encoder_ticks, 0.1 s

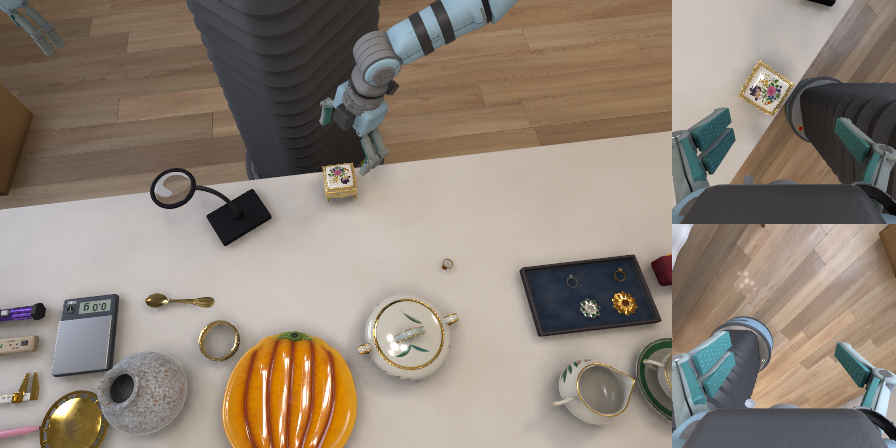R joints 31 24 82 22 -114 -3, 429 -354 151, 0 0 -100, 0 -100 0, 120. L joints -41 72 125 56 -54 26, 220 342 105, 15 -17 -97, -17 -97 15, 120. Torso joints 407. Camera 601 668 844, -29 -29 -91, -63 78 -5
2398,2318,2984,2301,755,2009,120,1586,2871,3475,2680,1436,2343,120,407

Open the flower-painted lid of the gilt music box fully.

2397,2318,2984,2300,755,2009,120,1557,2700,3523,2485,1413,2372,120,407
